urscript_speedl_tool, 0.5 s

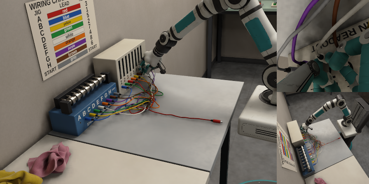R -26 613 1529, -55 76 33, -75 -63 19, 18, tips 0 28 100, 26 -8 108, 14 -1 138, -8 -4 136, -26 -9 108. Camera 666, -3 43 90, 100 8 0

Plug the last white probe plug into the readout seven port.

speedl(in_tool([-0.002, 0.001, 0.000, -0.02, 0.19, 0.17]), a=5)
rq_move(251)
set_thumb([0.000, 0.000, 0.000])
set_index([0.000, 0.000, 0.000])
set_middle([0.000, 0.000, 0.000])
set_ring([0.000, 0.000, 0.000])
set_little([0.000, 0.000, 0.000])
